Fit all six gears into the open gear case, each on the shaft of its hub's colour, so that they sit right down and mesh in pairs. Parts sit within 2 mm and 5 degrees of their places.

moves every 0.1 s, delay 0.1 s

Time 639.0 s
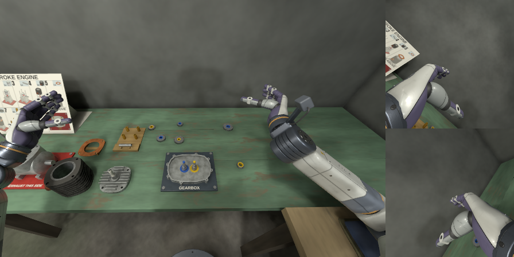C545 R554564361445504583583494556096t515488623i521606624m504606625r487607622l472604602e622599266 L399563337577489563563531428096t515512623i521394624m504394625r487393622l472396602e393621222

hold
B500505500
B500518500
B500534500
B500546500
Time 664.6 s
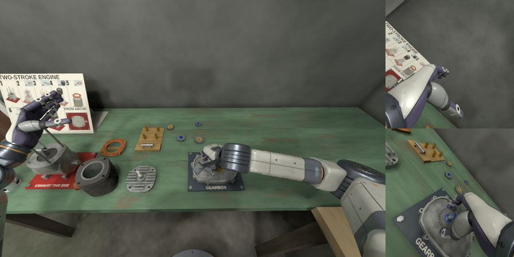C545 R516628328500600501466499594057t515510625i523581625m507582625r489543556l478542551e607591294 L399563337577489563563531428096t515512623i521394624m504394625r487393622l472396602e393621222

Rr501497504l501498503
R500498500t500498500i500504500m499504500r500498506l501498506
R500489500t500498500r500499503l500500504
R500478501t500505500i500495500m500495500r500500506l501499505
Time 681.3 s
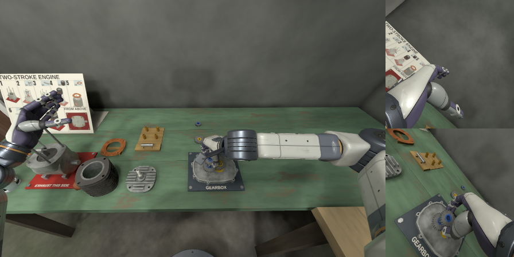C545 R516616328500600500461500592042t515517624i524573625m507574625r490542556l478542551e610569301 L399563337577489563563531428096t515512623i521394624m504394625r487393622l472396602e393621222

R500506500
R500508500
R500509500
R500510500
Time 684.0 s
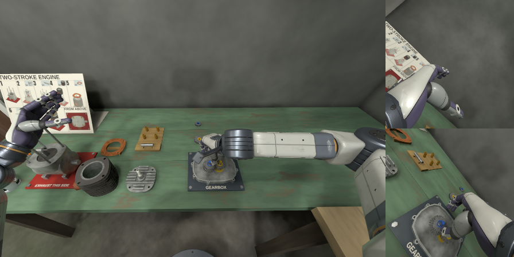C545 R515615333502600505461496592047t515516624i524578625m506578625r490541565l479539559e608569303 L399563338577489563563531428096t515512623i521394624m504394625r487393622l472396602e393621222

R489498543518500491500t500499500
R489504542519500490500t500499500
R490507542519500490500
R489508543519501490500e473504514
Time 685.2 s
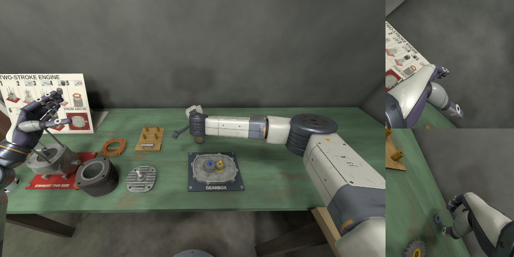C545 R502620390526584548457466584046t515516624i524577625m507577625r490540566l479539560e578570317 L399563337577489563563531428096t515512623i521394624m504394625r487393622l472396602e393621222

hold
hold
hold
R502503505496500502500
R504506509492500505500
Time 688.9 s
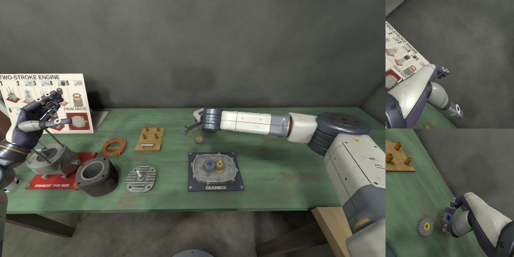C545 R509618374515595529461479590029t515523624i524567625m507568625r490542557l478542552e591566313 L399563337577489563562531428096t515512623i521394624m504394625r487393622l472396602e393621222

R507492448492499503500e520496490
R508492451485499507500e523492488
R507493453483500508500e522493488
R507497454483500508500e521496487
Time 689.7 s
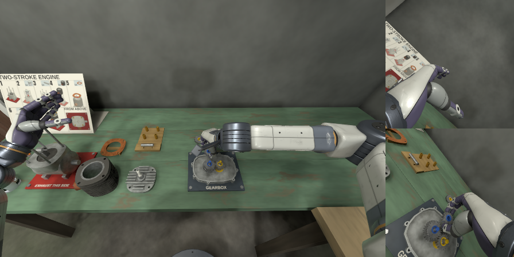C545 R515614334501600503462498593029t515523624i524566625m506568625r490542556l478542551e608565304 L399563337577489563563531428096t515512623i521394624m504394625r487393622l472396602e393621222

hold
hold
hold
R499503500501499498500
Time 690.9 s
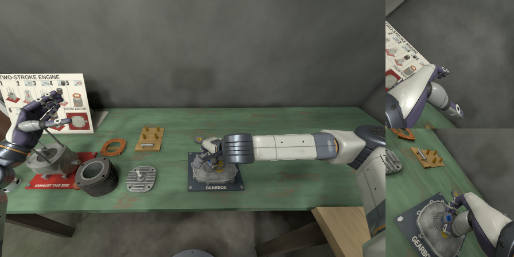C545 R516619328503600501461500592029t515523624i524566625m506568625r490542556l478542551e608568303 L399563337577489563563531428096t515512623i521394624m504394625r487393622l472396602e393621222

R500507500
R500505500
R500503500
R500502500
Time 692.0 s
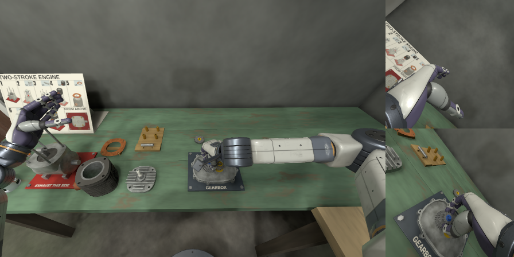C545 R516622328503600502461500592032t515521625i524568626m506569626r490542556l478542551e608570303 L399563337577489563563531428096t515512623i521394624m504394625r487393622l472396602e393621222

Rt500497500i500506500m500505500r500497503l500500503
Rt500499500m500503500r500498506l500499504
Rt500501500m500501500
R500495500500500501500t500491500i500511500m500510500r500500503l501498504
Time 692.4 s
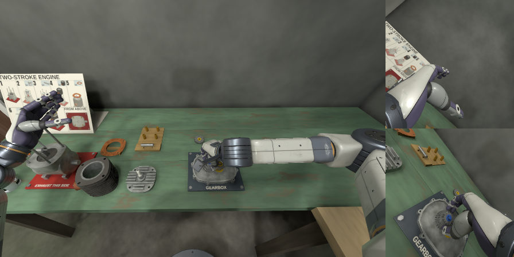C545 R516622328503600501461500592042t515518624i524574625m506575625r490540559l478541554e608570302 L399563337577489563563531428096t515512623i521394624m504394625r487393622l472396602e393621222

R500486500500500503500r500500502e504489499
R499480508503500503500r500500502l501499503e504487500
R496481521508499502500r500500502
R493488531513499502500r500500502l500500502
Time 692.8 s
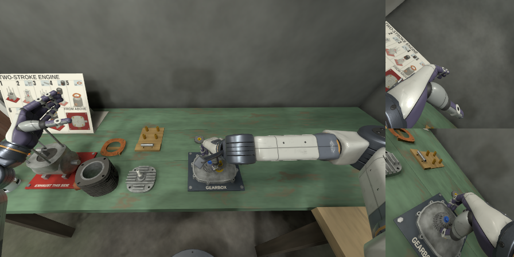C545 R515618329500600503461498592059t515510624i524584625m506584625r490540563l479539558e609566302 L399563337577489563563531428096t515512623i521394624m504394625r487393622l472396602e393621222

R492496534516499502500r500500502l500500501
R493504533518499501500
R493507532519498501500
R493509531518498502500e494515500
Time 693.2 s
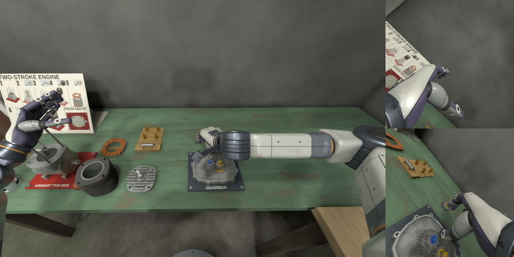C545 R512615343498597523460478589061t515509624i524585625m506584625r490540566l479539560e607569303 L399563337577489563563531428096t515512623i521394624m504394625r487393622l472396602e393620222

R493510533518499502500e494516500
R494510531515499502500e493516500
R494510526511499502500e493513501
R497506518507500501500e495508501
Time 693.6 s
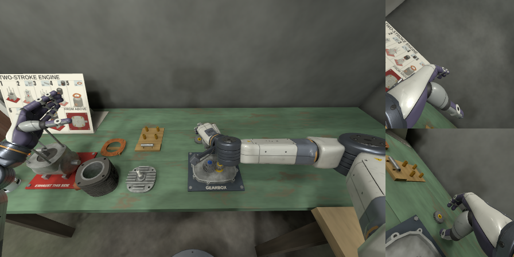C545 R509619356495589545459457580061t515509624i524585625m506585625r490540566l479539560e605575303 L399563337577489563563531428096t515512623i521394624m504394625r487393622l472396602e393621222

hold
R499500502
hold
hold
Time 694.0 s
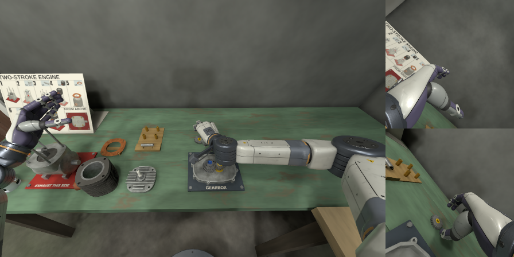C545 R508620361494586550459452578061t515509624i524585625m506585625r490540566l479539560e603577304 L399563337577489563563531428096t515512623i521394624m504394625r487393622l472396602e393621222

R500503504496500500500
R499506509491500500500
R499508513486500499500
R498509514484500498500
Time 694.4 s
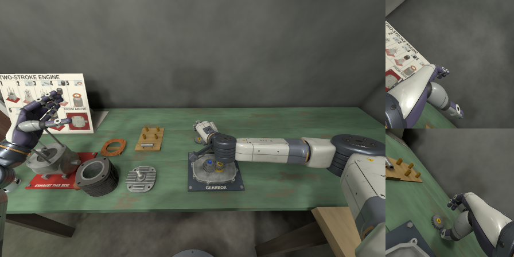C545 R508621363494589545459456580061t515509624i524585625m506585625r490540566l479539560e602576305 L399563337577489563563531428096t515512623i521394624m504394625r487393622l472396602e393621222

R498510513482500498500
R498510512482499498500e488482512
R499509511482500498500
R499509510484500498500
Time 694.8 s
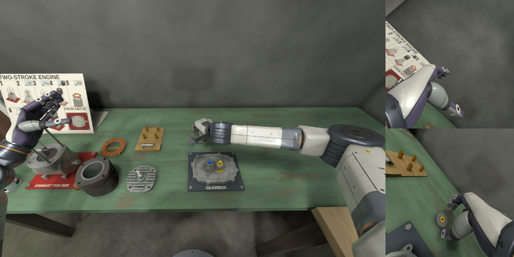C545 R507626367497597523458478588061t515509624i524585625m506585625r490540566l479539560e598570309 L399563337577489563563531428096t515512623i521394624m504394625r487393622l472396602e393621222

R499511508486500499500
R499512506489500499500
R499512503493500499500
R500513501t500506500i500494500m500495500
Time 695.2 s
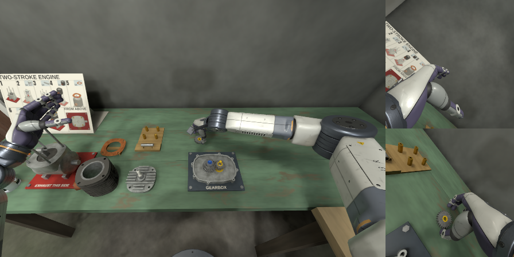C545 R507630370499600503457497590061t515509624i524585625m506585625r490540566l479539560e593567312 L399563337577489563563531428096t515512623i521394624m504394625r487393622l472396602e393621222

R501512500499500500500
R500510500m500495500
R500505500t500504500i500495500m500495500
Rt500504500i500495500m500495500
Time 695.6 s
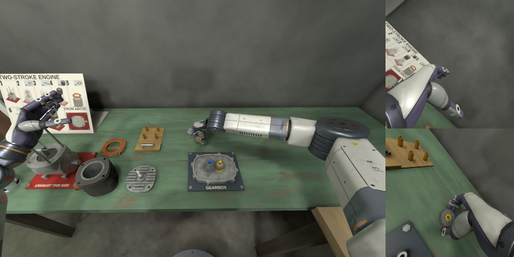C545 R507634370500600500457499590051t515513624i524580625m506580625r490540566l479539560e592569312 L399563337577489563563531428096t515512623i521394624m504394625r487393622l472396602e393621222

Ri500495500m501500500
Rt501502500i500499500m500499500
Rt501508499i500498499m500497499r500501499l500500499
Rt501513498i499495499m500494498r500500497l501500497
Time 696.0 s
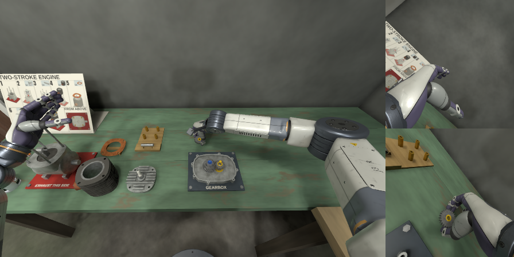C545 R507634370500600500457500590049t514513624i524577625m506578625r490540566l479539560e592569313 L399563338577489563563531428096t515512623i521394624m504394625r487393622l472396602e393621222

Rt502515498i499494499m500493498
Rt502516498i499493500m500493499r500500497
Rr500500497l501500497
R500497500
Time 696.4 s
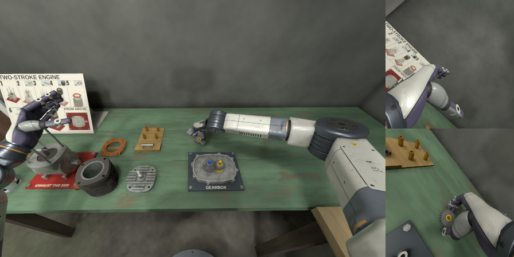C545 R507635370500600500457500590046t515515624i523575625m506577625r490540562l479539557e592569313 L399563338577489563563531428096t515512623i521394624m504394625r487393622l472396602e393621222

R500487499r500500497
R504474492503500500500t501515498m499493498r500500497l500500498e511486497
R509463480510499501500e524484490
R516463465515498502500e535490481
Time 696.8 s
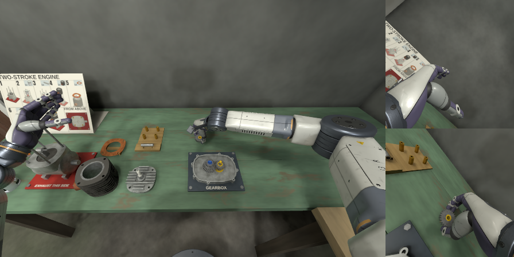C545 R508628368500600503457497590046t515515624i523576626m506577625r491540559l479539553e594567312 L399563337577489563563531428096t515512623i521394624m504394625r487393622l472396602e393621222

R520471456518498502500r499501498l500501499e541498474
R522478451512498502500e537497473
R522484450499498500500
R522488452488498498500t500515498r500501499l500501499
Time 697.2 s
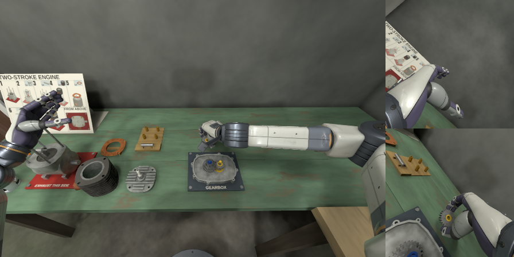C545 R516617351496597522455479587046t515515624i523576626m506577625r490540557l479540552e608564303 L399563337577489563562531428096t515512623i521394624m504394625r487393622l472396602e393621222

R521493453482497497500
R519497458484498497500
R515500466489498498500r500502499l500501499
R510502477
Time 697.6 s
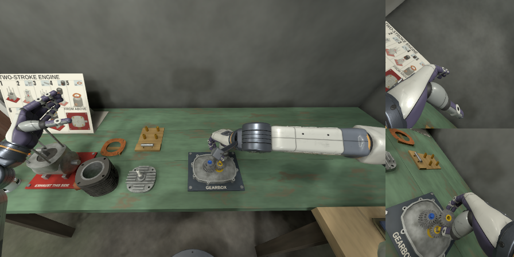C545 R524614333499600503452497588046t515515624i523576626m506577625r490541556l478541551e618559295 L399563337577489563563531428096t515512623i521394624m504394625r487393622l472396602e393621222

R505502489
hold
hold
hold
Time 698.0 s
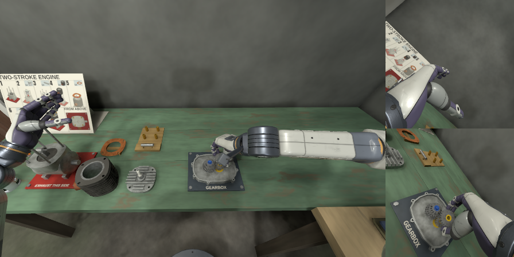C545 R526615328500600500452500587046t515515624i523576626m506577625r490543556l478542551e621559292 L399563337577489563563531428096t515512623i521394624m504394625r487393622l472396602e393621222

R500501500499500501500
R500503500499499503500
R501505500
R500506500
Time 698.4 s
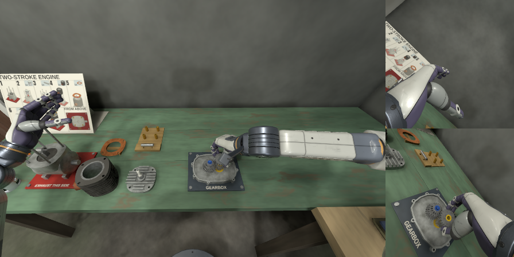C545 R526616328498600499451500587046t515515624i523576626m506577625r490543556l478542551e621559291 L399563337577489563563531428096t515512623i521394624m504394625r487393622l472396602e393621222

R500506500
R500505500
R500506500e501500500
R500507500e499500501
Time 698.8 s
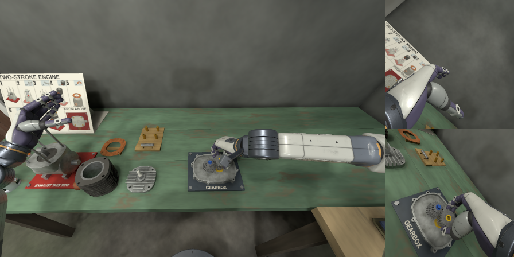C545 R526618328497600499451499587046t515515624i523576626m506577625r490543556l478542551e622561291 L399563337577489563563531428096t515512623i521394624m504394625r487393622l472396602e393621222

R499507500
R500506500
R500505500
R500503500
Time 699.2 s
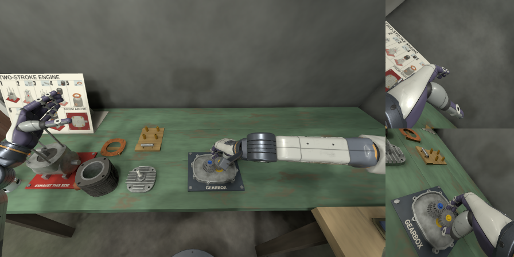C545 R526621328497600499451499587046t514515624i523576626m506577625r490543556l478542551e621561291 L399563337577489563563531428096t515512623i521394624m504394625r487393622l472396602e393621222

hold
R500500500
hold
Rt499515498m500493499
hold
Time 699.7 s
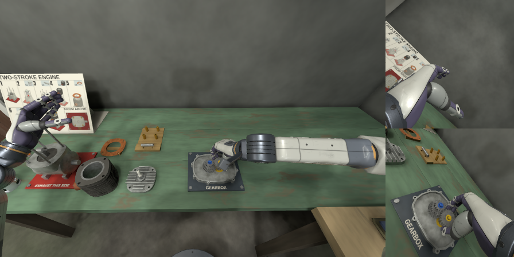C545 R526622328497600499451499587046t514515624i523576626m506577625r490543556l478542551e621562291 L399563337577489563563531428096t515512623i521394624m504394625r487393622l472396602e393621222

R500500500t500507499i500496499m500496499
Rt501500500i500501500m500499500
Rt501498500i500502500m500502500
Rt501496500i500505500m500504500
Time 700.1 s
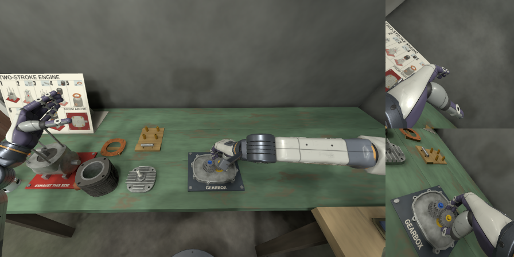C545 R526622328497600499451499587049t514514624i524577626m506577625r490543556l478542551e621562291 L399563337577489563563531428096t515512623i521394624m504394625r487393622l472396602e393621222

Rt500496500m500505500
Rt500497500i500505500m500503500
Rt501500500r500499502l500499501
Rt501501500r500498506l501498505
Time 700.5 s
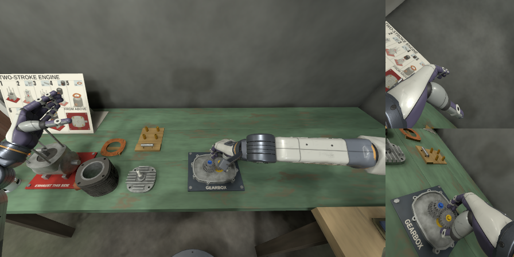C545 R526622328497600499451499587057t514510624i524582626m506582625r490543556l478542551e621562291 L399563337577489563563531428096t515512623i521394624m504394625r487393622l472396602e393621222

R500494500t501498500i500503500m500503500r500498505l501497505
R500484500501500498500t500498500l501499506
R503470501504500499500r500498503
R507457502509500503500r500499503l500500503
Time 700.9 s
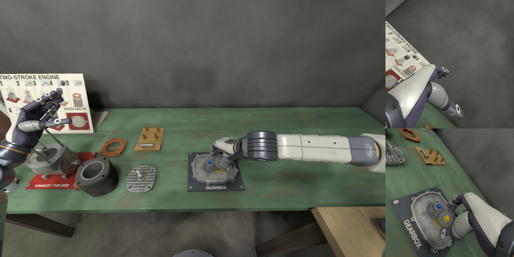C545 R526618328499600500451499587061t515509624i524585626m506585625r490541561l479539557e621561291 L399563337577489563563531428096t515512623i521394624m504394625r487393622l472396602e393621222

R517452507511500505500
R528456512510500505500r500500502l500500501
R536468516510500506500l500500501
R540480518514500508500
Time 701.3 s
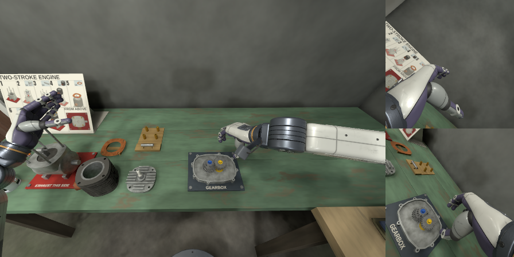C545 R534600333492599514451484586062t515509624i524585626m506585625r490539564l479539559e628555282 L399563337577489563563531428096t515512623i521394624m504394625r487393622l472396602e393621222

R540491517516500509500r500501501
R539497516516500509500
R535500515512500507500
R529501514507500504500
